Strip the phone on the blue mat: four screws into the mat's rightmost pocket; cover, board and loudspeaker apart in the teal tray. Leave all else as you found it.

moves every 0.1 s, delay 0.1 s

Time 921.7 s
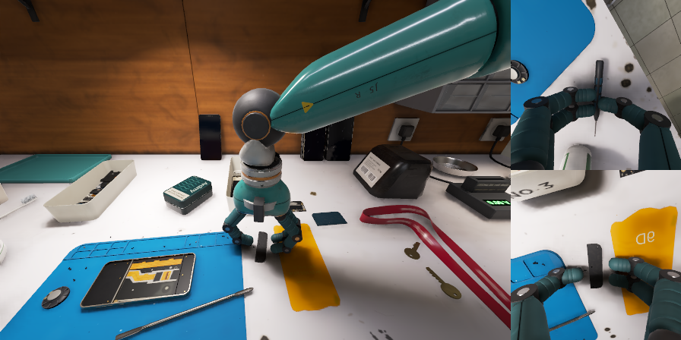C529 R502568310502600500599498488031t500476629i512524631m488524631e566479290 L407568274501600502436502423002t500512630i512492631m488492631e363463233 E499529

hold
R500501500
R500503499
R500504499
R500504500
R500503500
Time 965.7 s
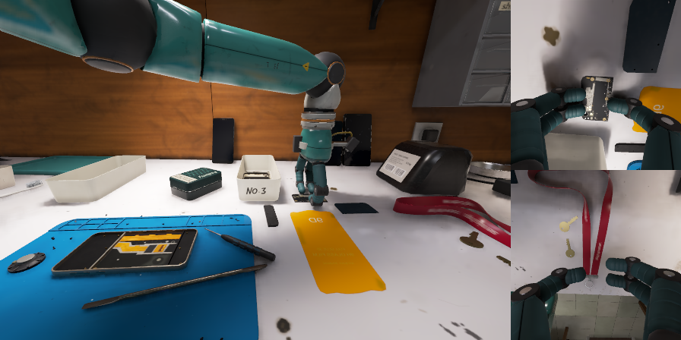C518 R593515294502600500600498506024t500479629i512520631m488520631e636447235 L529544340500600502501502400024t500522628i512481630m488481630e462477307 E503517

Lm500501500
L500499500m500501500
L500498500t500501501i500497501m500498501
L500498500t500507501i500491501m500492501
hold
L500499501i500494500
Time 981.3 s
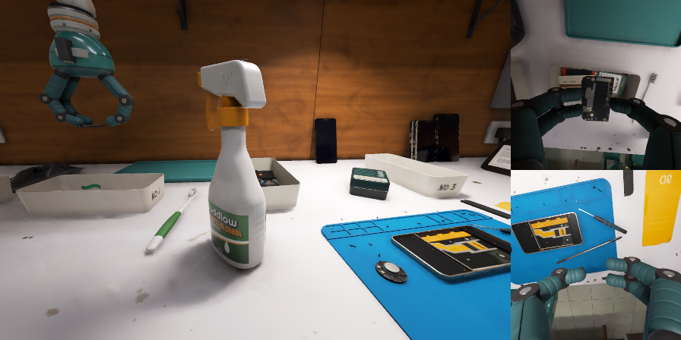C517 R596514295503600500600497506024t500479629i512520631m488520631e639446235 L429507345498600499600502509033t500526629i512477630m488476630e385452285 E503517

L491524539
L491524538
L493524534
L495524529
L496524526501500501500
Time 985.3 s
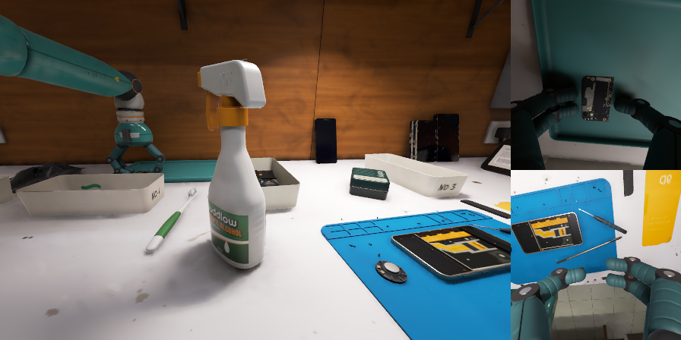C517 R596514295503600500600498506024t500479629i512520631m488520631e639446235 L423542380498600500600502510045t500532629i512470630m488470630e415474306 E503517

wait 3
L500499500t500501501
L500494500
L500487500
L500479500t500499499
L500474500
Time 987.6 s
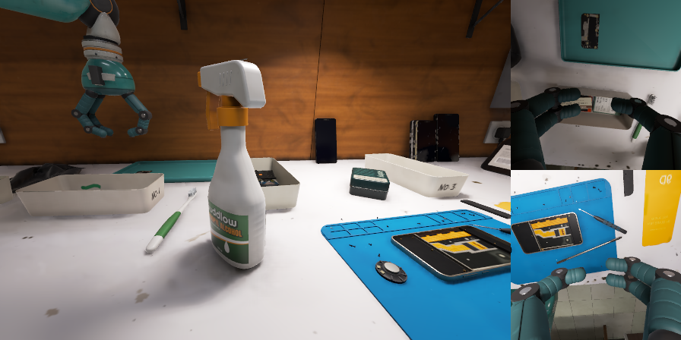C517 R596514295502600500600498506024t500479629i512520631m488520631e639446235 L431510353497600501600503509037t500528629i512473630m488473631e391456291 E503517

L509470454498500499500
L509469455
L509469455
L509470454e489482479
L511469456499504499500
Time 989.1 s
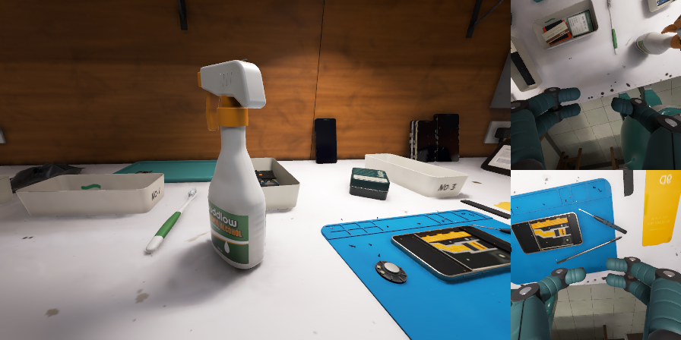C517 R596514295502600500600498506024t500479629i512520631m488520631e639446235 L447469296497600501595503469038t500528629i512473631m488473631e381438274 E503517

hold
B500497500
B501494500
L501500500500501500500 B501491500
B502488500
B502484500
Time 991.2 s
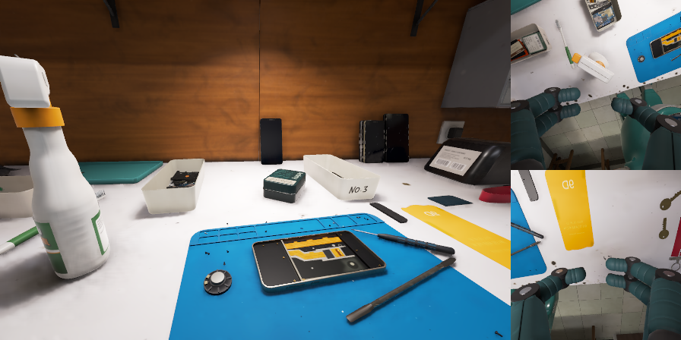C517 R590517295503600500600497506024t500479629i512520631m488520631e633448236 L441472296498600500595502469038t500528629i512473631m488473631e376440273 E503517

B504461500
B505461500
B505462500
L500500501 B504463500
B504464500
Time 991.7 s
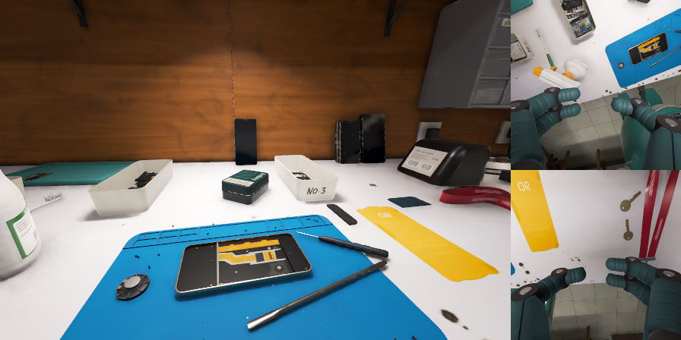C517 R593517290503600500600498506024t500479629i512520631m488520631e636448231 L444472291498600500595502469038t500528629i512473631m488473631e378440269 E503517

B504466499
B504467499
B504469500
B504471500
B503474500
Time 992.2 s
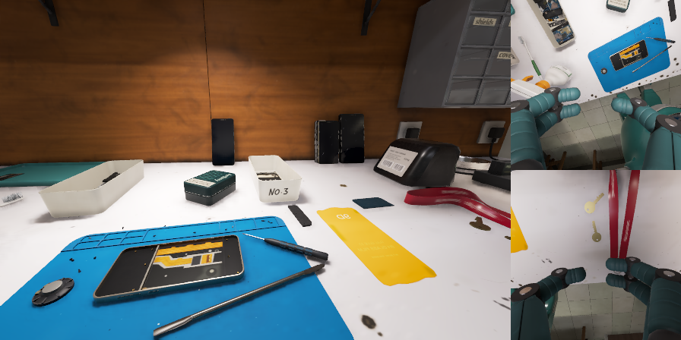C517 R595516295502600500600498506024t500479629i512520631m488520631e638448236 L446471296498600500595502469038t500528629i512473631m488473631e381440274 E503517

B503476500
B503478500
B502481500
B502484500
B501487500
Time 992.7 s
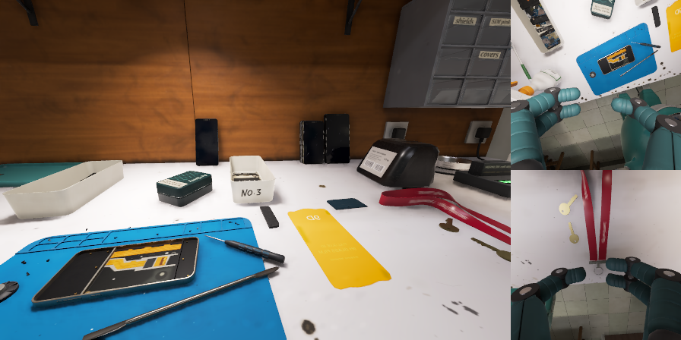C517 R596513295502600500600498507024t500479629i512520631m488520631e639444235 L446468295497600500595503469038t500528629i512473631m488473631e381436272 E503517

B501490500
B501493500
hold
hold
hold
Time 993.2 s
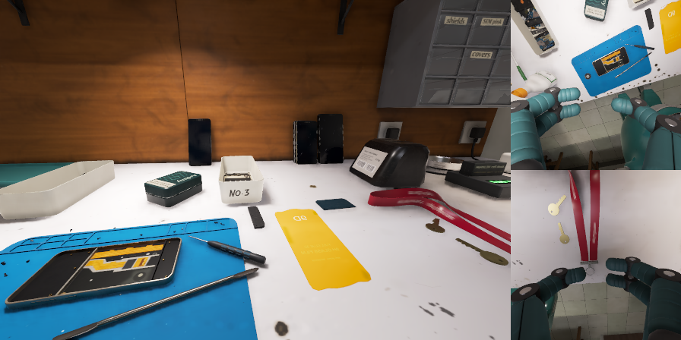C518 R592516294502600500600498506024t500479629i512520631m488520631e635447234 L443471296497600500595503468038t500528629i512473631m488473631e378439274 E503517

hold
hold
L521509507500507500500
L540517513500513500500
L549521516500515500500
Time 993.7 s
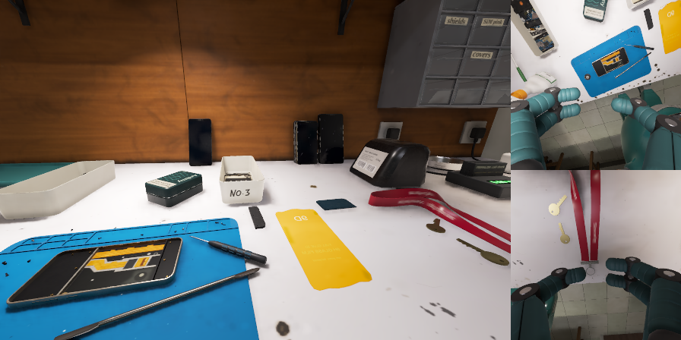C518 R592516294503600500600497506024t500479629i512520631m488520631e635447235 L446472297498600501594502465038t500528629i512473631m488473631e380439277 E503517

L549521516500516500500e537506538
L548521515500516500500
L548520515501516499500
L548521516501515499500
L548521516501515499500
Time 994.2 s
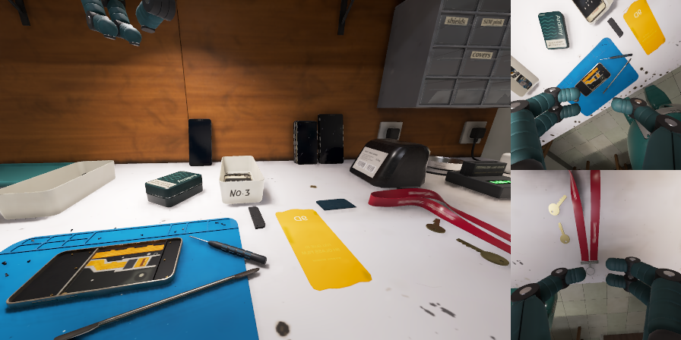C518 R592516294503600500600497506024t500479629i512520631m488520631e635447235 L473483305498600501579502439038t500528629i512473631m488473631e402444298 E503517

L548521516501516499500
L546521516500516500500e541510516
L541523517500514500500
L537526518501513499500
L534528518500513499500
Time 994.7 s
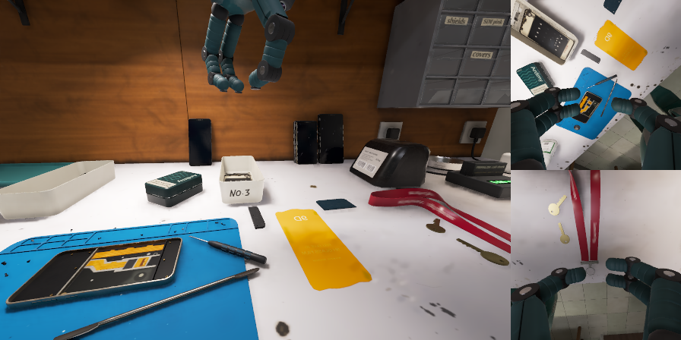C518 R592516294503600500600497506024t500479629i512520631m488520631e635447235 L498495313498600501559502419038t500528629i512473631m488473631e425450308 E503517

L533527518500513499500
L533527519500513499500
L533528519500513499500
L533528519500513499500
L534527519501513499500
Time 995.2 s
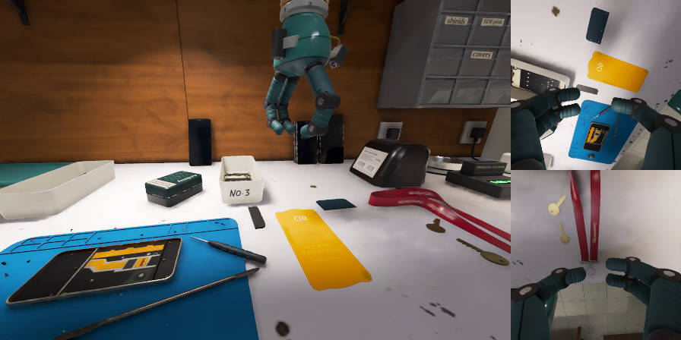C518 R592516294503600500600497506024t500479629i512520631m488520631e635447235 L517510323499600500537500407038t500528629i512473631m488473631e444459311 E503517

L534527518501512499500
L532526517500511499500
L525523514500507500500
L519519510501503500500
L515517508
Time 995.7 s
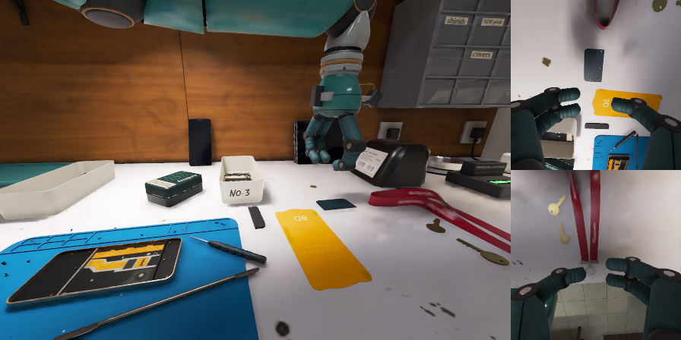C518 R592516294503600500600497506024t500479629i512520631m488520631e635447234 L534525331499600499518499402038t500528629i512473631m488473631e463467308 E503517

L514515506
L509509503
L503503501
hold
hold
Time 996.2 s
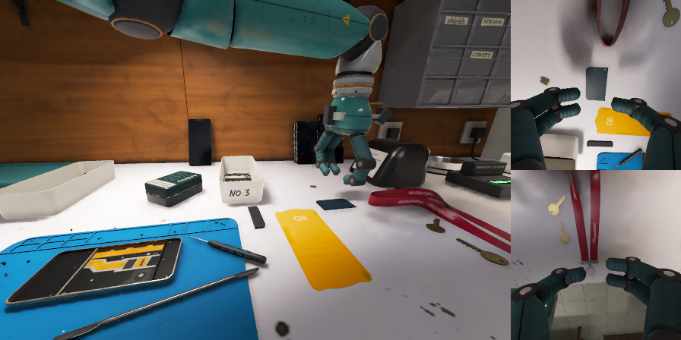C518 R592516294503600500600497506024t500479629i512520631m488520631e635447234 L540531334499600500517500401038t500528629i512473631m488473631e471470305 E503517

hold
L501507500t500502500i500498500m500498500
L501515500500500499500
L501518500
L501517500
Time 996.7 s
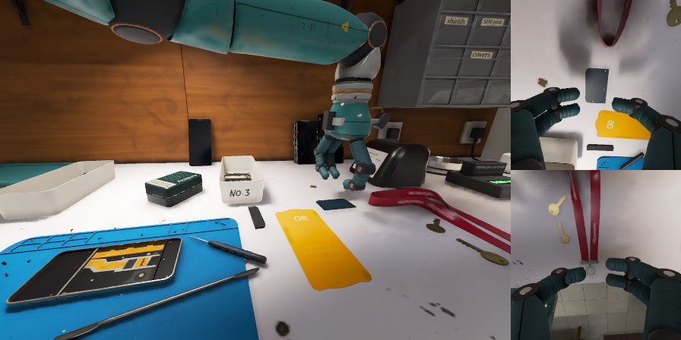C518 R592516294503600500600498506024t500479629i512520631m488520631e635447234 L540534334500600500517500401040t500529629i512472631m488472631e471472305 E503517

L501517499500499500500
L501517500
L500511500
L500504500
hold
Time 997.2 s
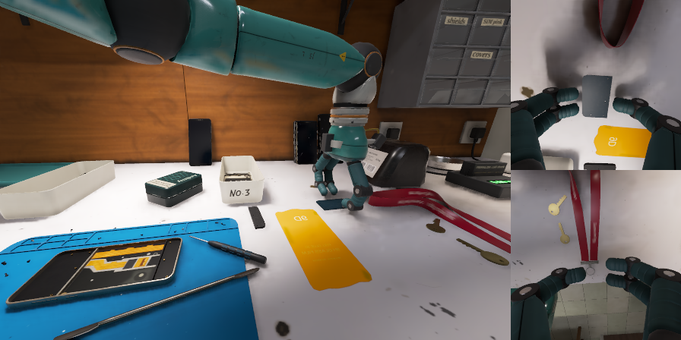C518 R592516294503600500600498506024t500479629i512520631m488520631e635447234 L541542333500600500518500402042t500530629i512471631m488471631e472476304 E503517

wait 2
L500501500
L500503500
L500504500
L500504500
L500504500
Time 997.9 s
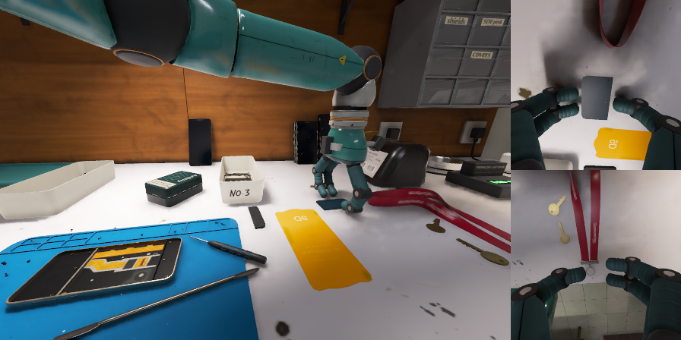C518 R592516294503600500600498506024t500479629i512520631m488520631e635447234 L541543334500600500518500402042t500530629i512471631m488471631e472477304 E503517

L500505500
L500505500
L500500500
hold
L500500500
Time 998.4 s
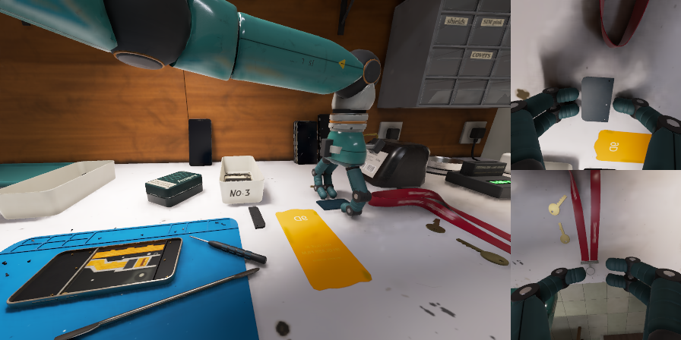C518 R592516294503600500600497506024t500479629i512520631m488520631e635447235 L541544334500600500518500402042t500530629i512471631m488471631e472477304 E503517

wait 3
Lt500494500i500504500m500504500
Li500505500m500505500
Li500505500m500505500
Lt500497500i500505500m500505500
Lt500502500i500501500m500501500
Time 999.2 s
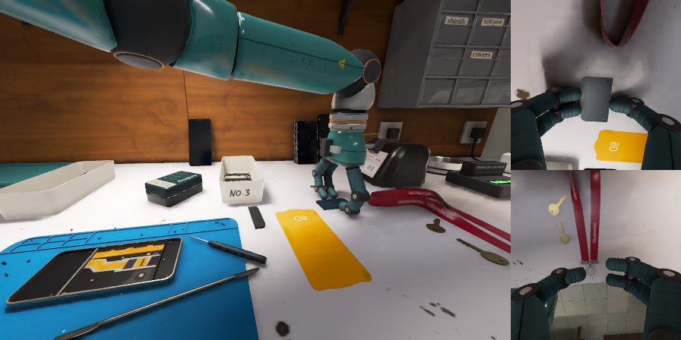C518 R592516294503600500600498506024t500479629i512520631m488520631e635447234 L541544334500600500518500402033t500525629i512475631m488475631e472477304 E503517

L500501500t500500499i500501499m500501499
Lt500498498i500502499m500502499
L500502500t500499499
Lt500497499i500503499m500503499
L500502499
hold
L500503500
L500502500
hold
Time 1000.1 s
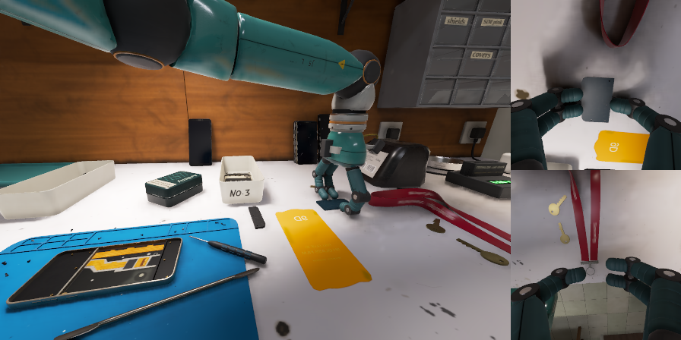C518 R592516294503600500600497506024t500479629i512520631m488520631e635447234 L541544334500600500518500402032t500526629i512477630m488477630e472477304 E503517

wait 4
L500499500
L500495500
L500489500
L500486500
L500490500
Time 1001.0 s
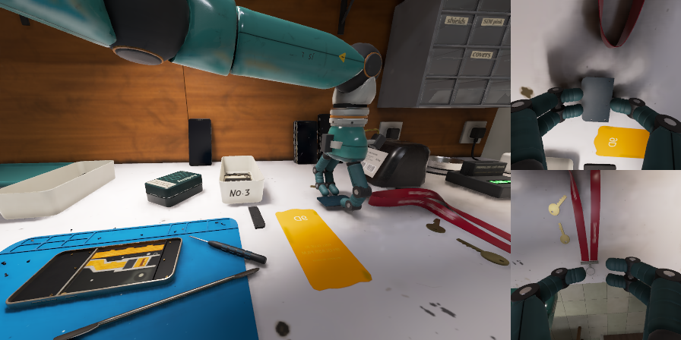C518 R592516294502600500600498506024t500479629i512520631m488520631e635447234 L541541334500600500518500402033t500526629i512477630m488477630e471476304 E503517

L500496500
hold
hold
L493488497
L486476495
L484470494
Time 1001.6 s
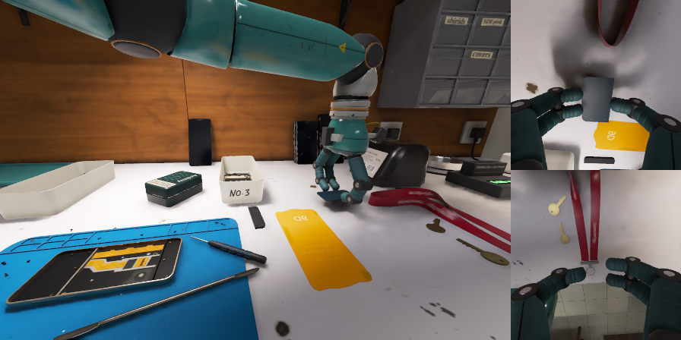C518 R592516294502600500600498506024t500479629i512520631m488520631e635447234 L540538333500600500518500402032t500526629i512477630m488477630e469474305 E503517

L483470492500499500500
L477470489500493500500
L469470485499487500500
L466469482499484501500
L466469481500484501500
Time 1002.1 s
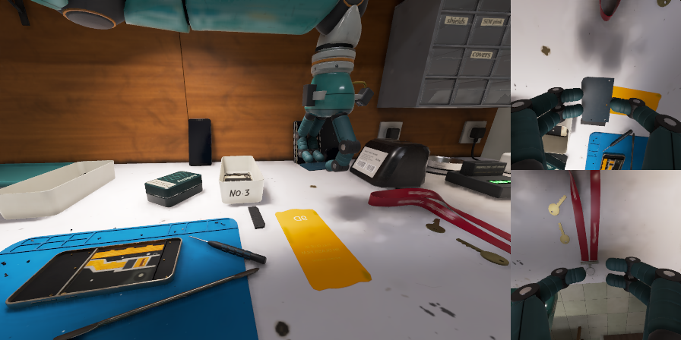C518 R592516294502600500600498506024t500479629i512520631m488520631e635447234 L527521328501600501528501404032t500526629i512477630m488477630e454465310 E503517

L466469481500484501500
L465470482499483501500
L466469482499483501500
L466469482499483500500
L466469482500483501500
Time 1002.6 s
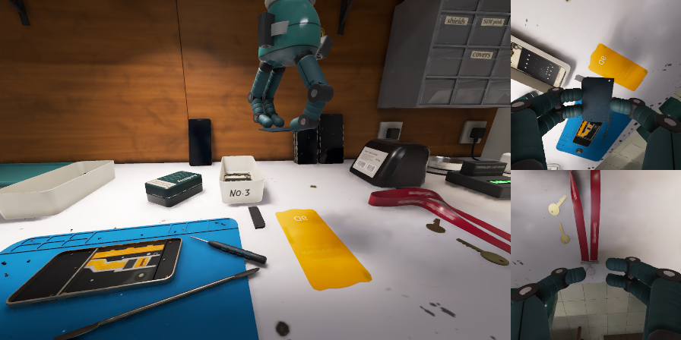C518 R592516294502600500600498506024t500479629i512520631m488520631e635447234 L509505318499600502555502417032t500526629i512477630m488477630e435456310 E503517

L465470482500483501500
L460473483499484501500e462477486
L454477485499483500500e455474480
L451479485499483500500e452479476
L451479485499483500500
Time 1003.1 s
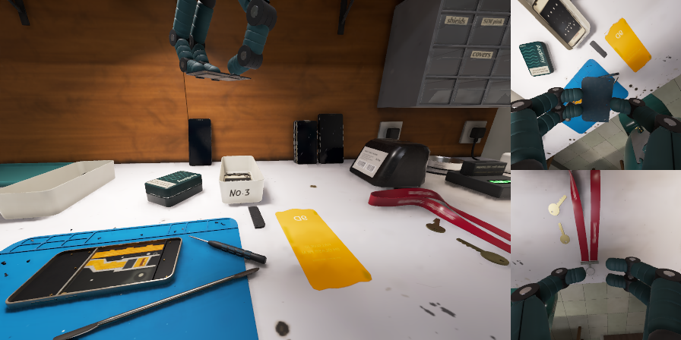C518 R592516294502600500600498506024t500479629i512520631m488520631e635447234 L487490309499600502578503438032t500526629i512477630m488477630e414445304 E503517

L451479485499484500500
L451479486499484500500
L451479486499483501500
L451479485499483501500
L451479485499484500500
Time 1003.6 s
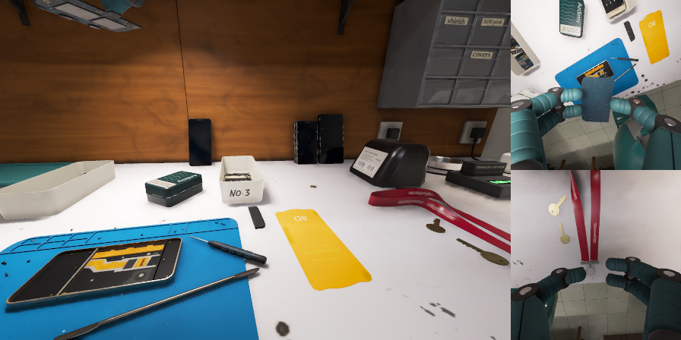C518 R592516294502600500600498506024t500479629i512520631m488520631e635447234 L460478302499600502594502465032t500526629i512477630m488477630e390439287 E503517

L454481486499485500500e469495458
L472488491499491501500
L491496497
hold
hold
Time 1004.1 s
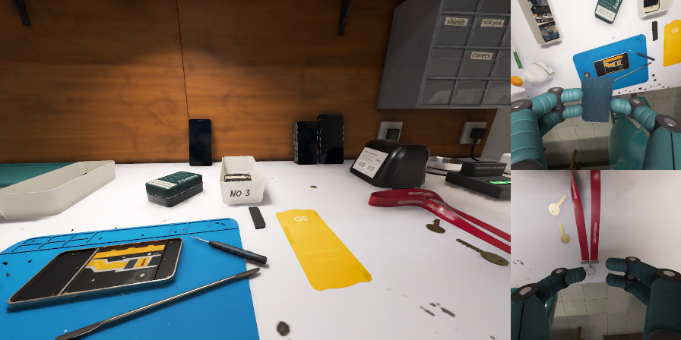C518 R592516294502600500600498506024t500479629i512520631m488520631e635447235 L442471296498600500599502485032t500526629i512477630m488477630e377438272 E503517

L500500500500499500500
hold
L500500501500500500500
L500500501 B500503500
B499506500
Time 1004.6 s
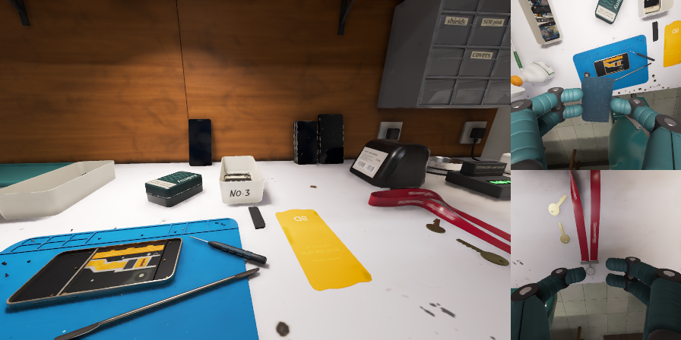C518 R592516294503600500600497506024t500479629i512520631m488520631e635447234 L442471296498600500599502486032t500526629i512477630m488477630e377438272 E503517

B499509500
B499512500
B498515500
B498518500
B497521500
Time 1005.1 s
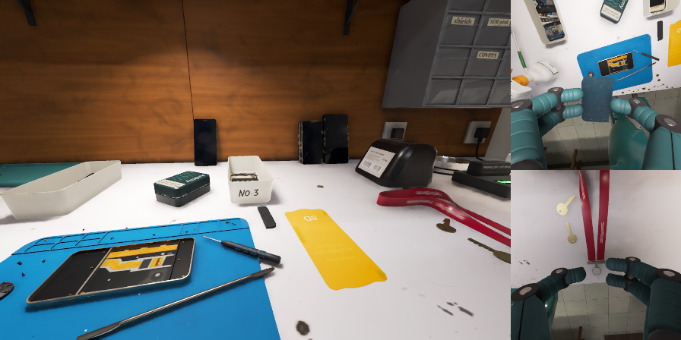C517 R594513295502600500600498507024t500479629i512520631m488520631e637444235 L443468295498600500599502487032t500526629i512477630m488477630e378435270 E503517

B497523500
B497525500
B497528500
B497530500
B496532500
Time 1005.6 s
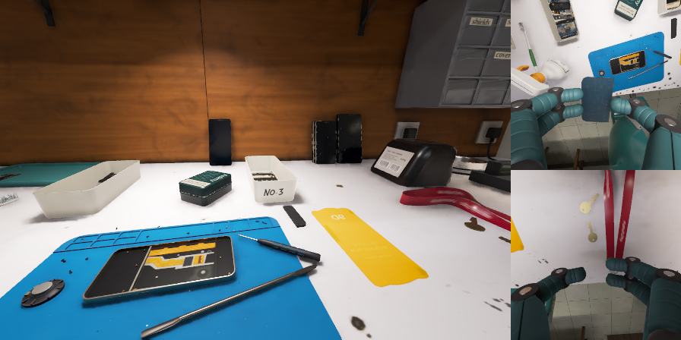C517 R593522296502600500600498508024t500479629i512520631m488520631e636453237 L442477295498600500599502487032t500526629i512477630m488477630e377444269 E503517

Lt500496498i500503500m500503500 B496534500
B496535500
B496536500
B495538500
B495539500
